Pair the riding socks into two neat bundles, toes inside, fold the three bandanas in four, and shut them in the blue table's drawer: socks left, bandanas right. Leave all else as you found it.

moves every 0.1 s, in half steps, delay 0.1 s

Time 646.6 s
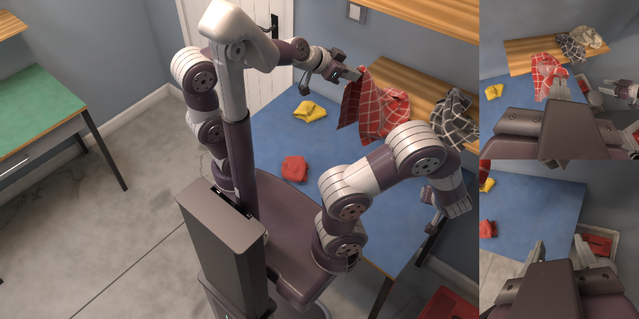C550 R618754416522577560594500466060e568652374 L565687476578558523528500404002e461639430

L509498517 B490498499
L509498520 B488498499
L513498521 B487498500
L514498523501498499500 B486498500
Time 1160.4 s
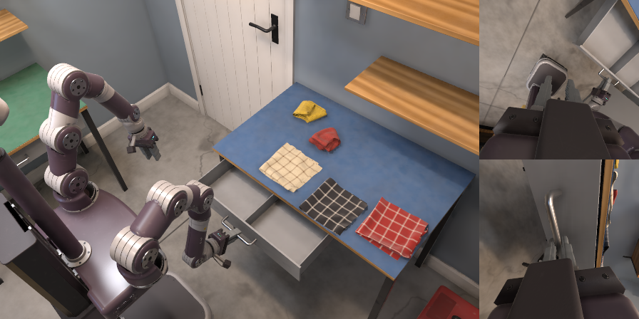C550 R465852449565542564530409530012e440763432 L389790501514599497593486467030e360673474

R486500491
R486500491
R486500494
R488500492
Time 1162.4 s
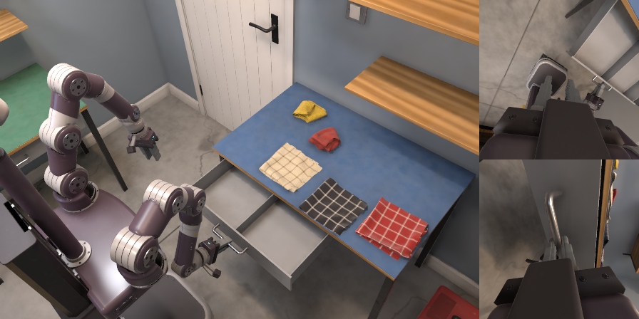C550 R456852440564543564530410530012e433767432 L388790501514599497593486467030e360673474

R488500492
R488500492
R488500492
R488500492
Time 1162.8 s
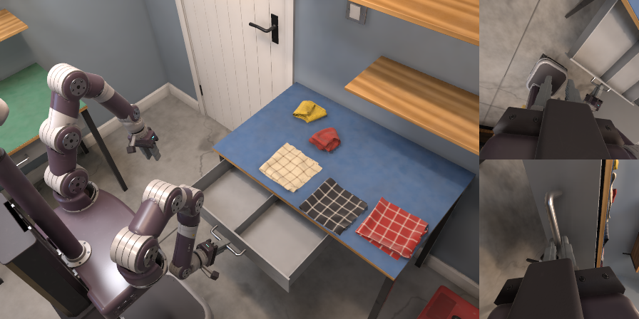C550 R454852438564543564530410530012e431768432 L388790501514599497593486467030e360673474

R488500492
R488500492
R486500491
R486500491
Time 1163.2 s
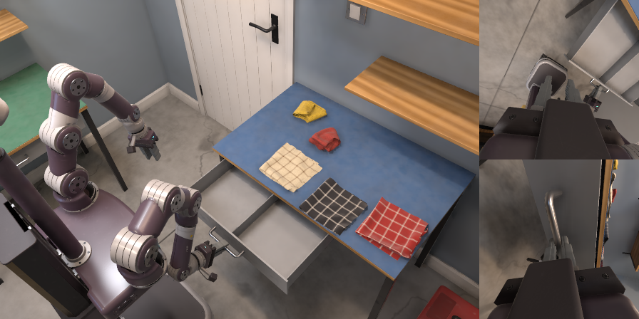C550 R452852437564543564530410530012e429769432 L388790501514599497593486467030e360673474

R488500492
R488500492
R488500492
R488500492
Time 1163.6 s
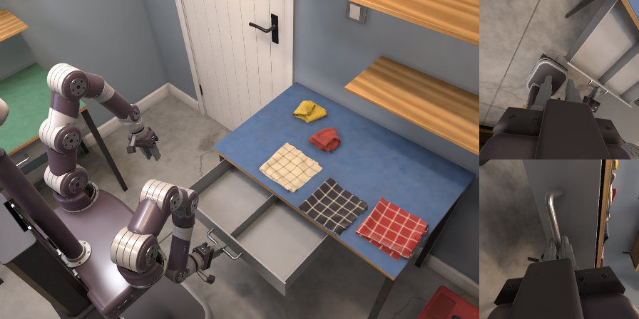C550 R451852435564543564530410530012e426770432 L388790501514599497593486467030e360673474

R488500492
R488500492
R488500492
R488500492
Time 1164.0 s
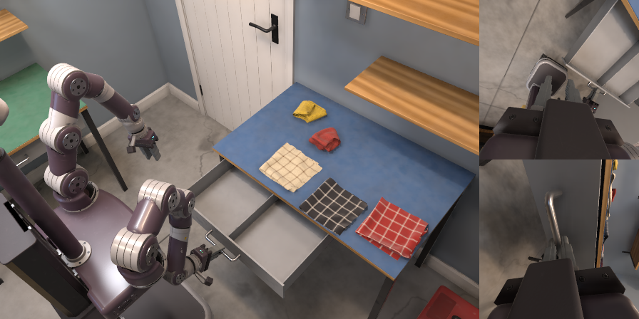C550 R449852433564543564530410530012e423771433 L388790501514599497593486467030e360673474

R488500492
R488498492
R488498492
R488498492
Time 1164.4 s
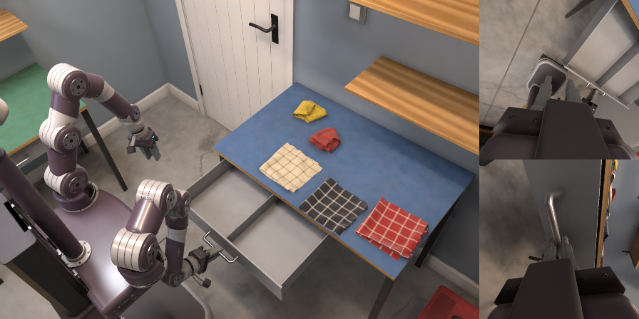C550 R447852431564543564530410531012e419772433 L389790501514599497593486467030e360673474

R486498491
R486498491
R486498491
R488498492
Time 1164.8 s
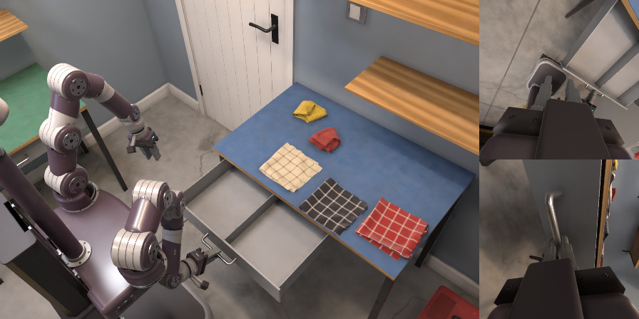C550 R445852429564543563530410531012e414773433 L388790501514599497593486467030e360673474

R488498492
R488498492
R488498492
R488498492
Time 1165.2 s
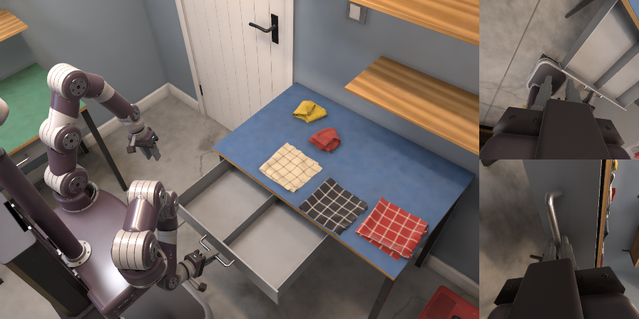C550 R444852428564543563530410531012e408774433 L388790501514599497593486467030e360673474

Re481510506
R493498498
R494498500e492514509
R494498500e490514509 Le501500501
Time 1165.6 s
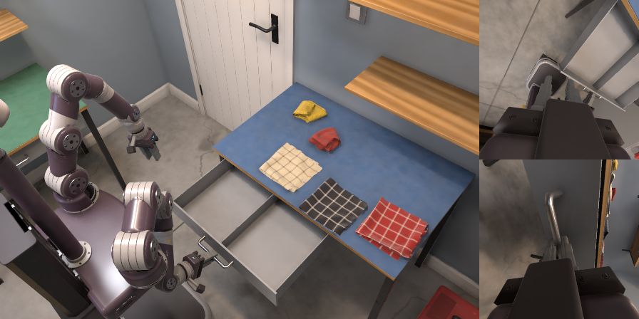C550 R443852427564543563531410531012e405775434 L388790501514599497593486467030e360674473

R493498498
R494498500
hold
hold
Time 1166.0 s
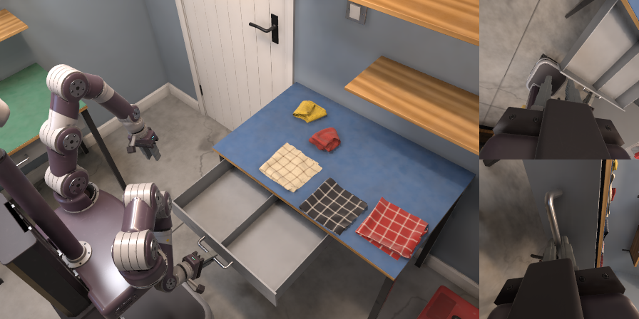C550 R442852426564543563530410531012e404776435 L388790501514599497593486467030e360674473

R499498499500500500500
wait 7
R499498499500500500531
hold
hold
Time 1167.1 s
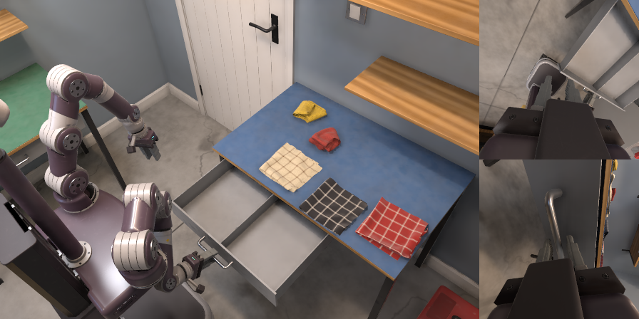C550 R442852426564543563530410531043e404776435 L388790501514599497593486467030e360674473

hold
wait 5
R500500500503498500500e512510505 Le499500501
Re515516511
hold
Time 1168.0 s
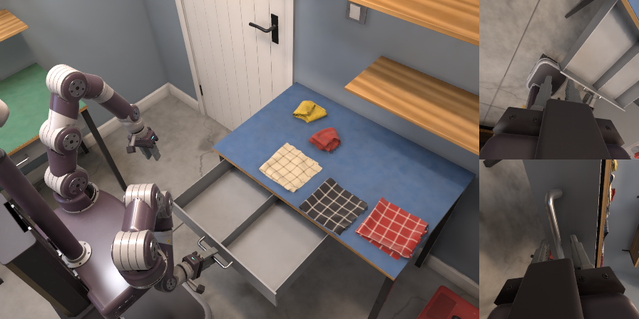C550 R442852427564543564530410530043e406778436 L388790501514599497593486467030e360674473

hold
hold
R500498497
hold
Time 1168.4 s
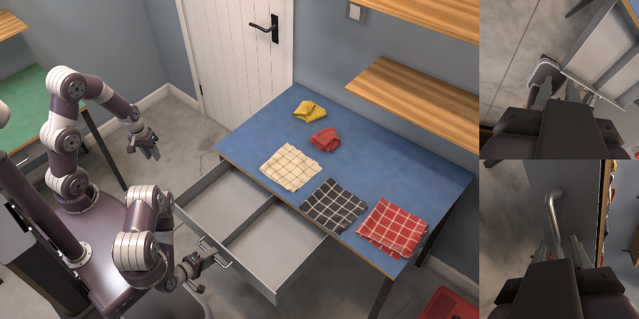C550 R442852427563543564530410530043e406778436 L388790501514599497593486467030e359674473

hold
B497500500
B486500500
R497498497 B471500499
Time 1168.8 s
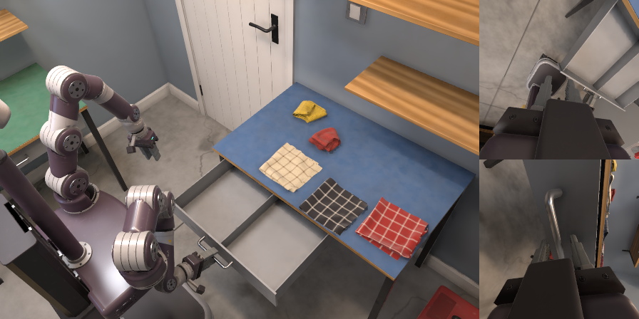C550 R441853425563543564531410530043e404778435 L387791500514599497593486467030e358674471

B459500499
B453500499
B456500499
B467500499
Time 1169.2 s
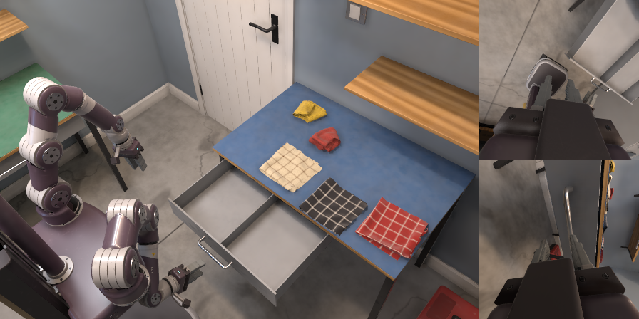C550 R427852411564542564530409530043e391778421 L373790485515599498593486466030e345674458

B484500500
hold
hold
hold
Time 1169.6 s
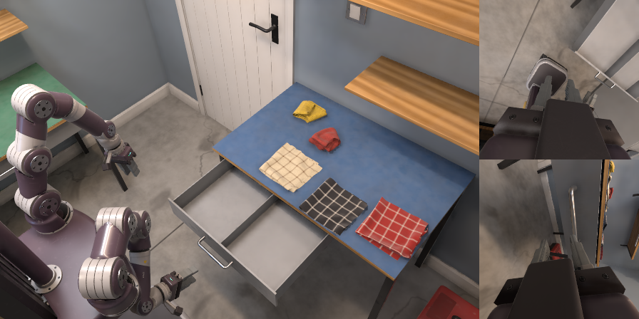C550 R425852409564543564531410530043e388778419 L371790484514599497593486466030e342674455

hold
hold
hold
hold
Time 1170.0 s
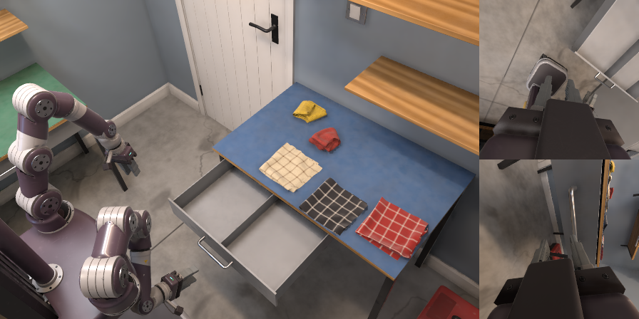C550 R425852408564543564530410530043e388778419 L371790483514599497593486467030e342674455

R510488508497500503504
R518474516493500507500
R528462526491500511500
R537452532489500512500
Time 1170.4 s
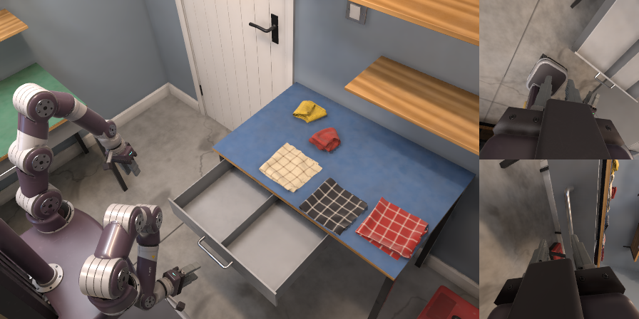C550 R428847412562549562535413534047e405769421 L371790484514599497593486467030e342674455

R544448533489500512500
R544448533489498512500
R546450534491498508505
R549452534493500507504
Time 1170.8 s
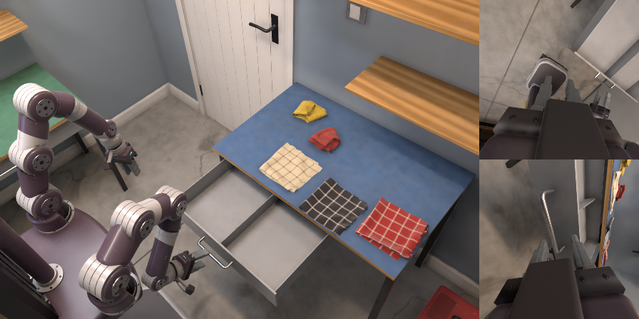C550 R438837419557558557541419542047e425747419 L371790483514599497593486467030e342674455

R554454533495500507500
R555454531495500507500
R555454531494500505500
R549454531494500505505
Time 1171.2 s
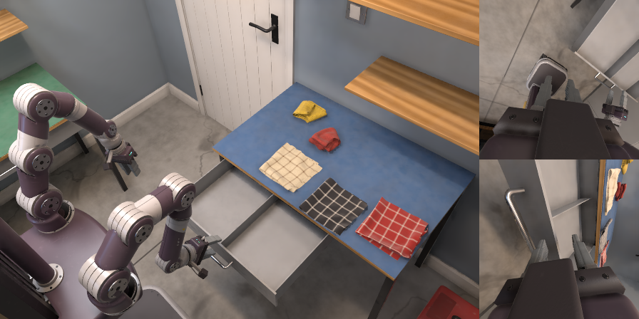C550 R450827427555564555545423545051e434726413 L371790483514599497593486466030e342674455

R546452534495500507500
R542448535497500506500
R538444536
R535442536499500501504
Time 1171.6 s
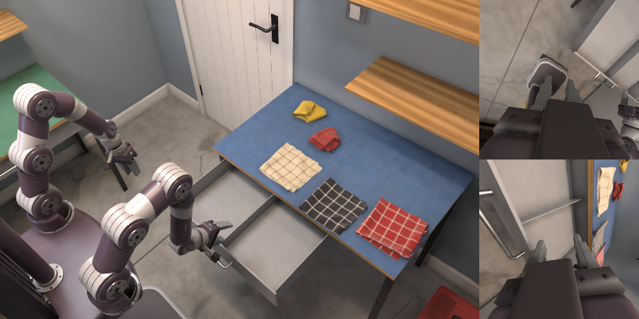C550 R459816435552567553547426547056e433709408 L371790483514599497593486466030e342674455

R532440536
R528438537
R524440535
R520446531
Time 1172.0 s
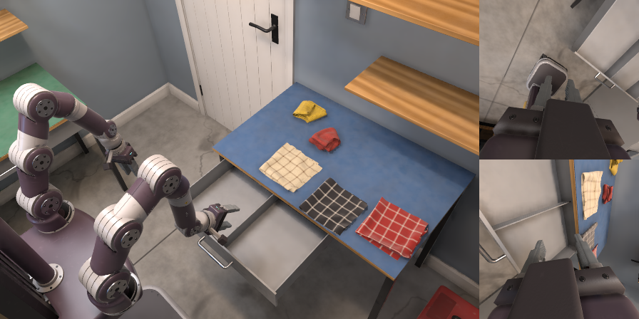C550 R466804443552567552548426548060e428697403 L371790483514599497593486466030e342674455

R513456523
R508470515501500499505
R503484506
hold
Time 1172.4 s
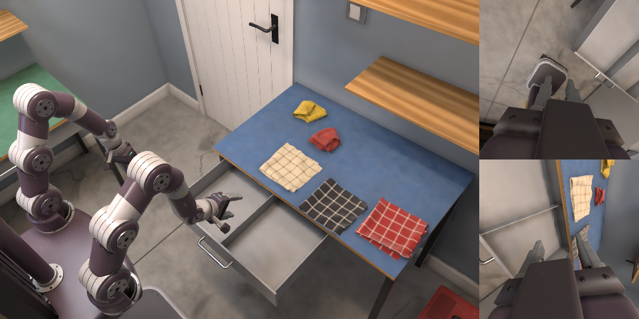C550 R468797446552567553547426547065e425692401 L371790483514599497593486466030e342674455

R499498499500500500497
hold
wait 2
R500500500501502501500
R497504503502506509500
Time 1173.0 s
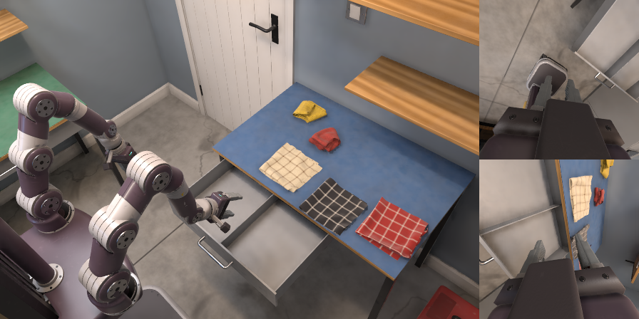C550 R468797446552567553547426547062e425692401 L371790483514599497593486466030e342674455

R495510507503512519500
R494516511507520532500
R492520515509532543500
R489522515507542550500
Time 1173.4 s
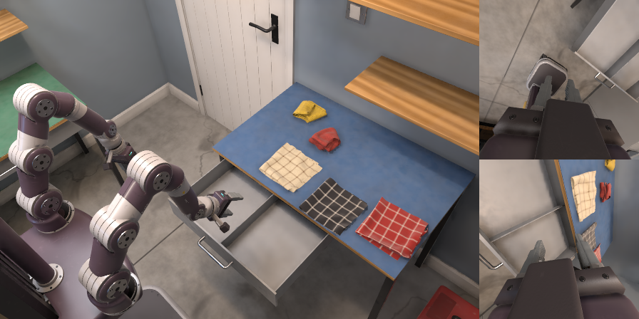C550 R467800449546574549565434538062e425692402 L371790483514599497593486466030e342674455

R485520513506550554500
R483516508500558557500
R484510503496566555500e497508506 Le503500503
R485502498492570551500e497508506
